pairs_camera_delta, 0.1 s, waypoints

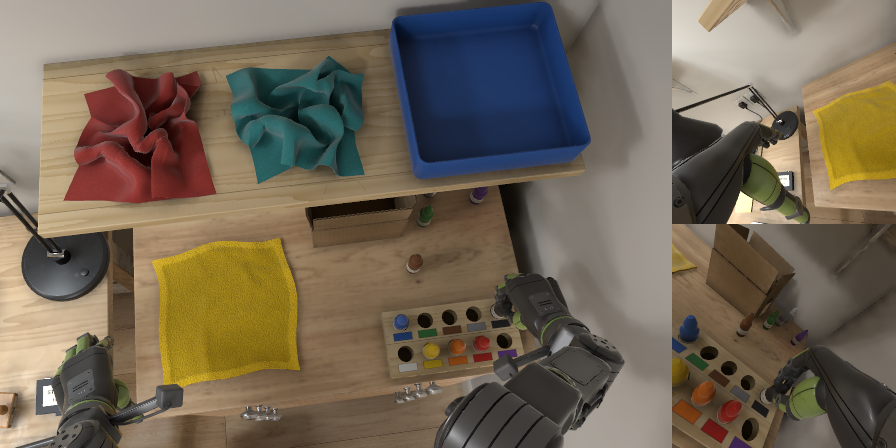R 284 137 969, -3 26 96, -22 -94 25, 8, tips 15 36 124, 24 58 125, 6 60 125, -10 43 56, -22 42 51. L -308 221 836, -1 32 95, 50 82 -27, 96, tips 15 12 123, 21 -106 124, 4 -106 125, -13 -107 122, -28 -104 102. Base. Camera 1044, 1 -32 -95

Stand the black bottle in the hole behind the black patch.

R: position x=-1 y=+1 z=+5 rotation rx=-0.1 ry=-0.1 rz=+0.0 grip=-8 thumb thumb_x=+2 thumb_y=+15 thumb_z=-5 index index_x=-2 index_y=-10 index_z=-4 middle middle_x=+0 middle_y=-7 middle_z=-3 ring ring_x=+0 ring_y=+0 ring_z=-1 little little_x=+0 little_y=+0 little_z=+0 | L: position x=+0 y=+0 z=+0 rotation rx=+0.1 ry=+0.0 rz=+0.0
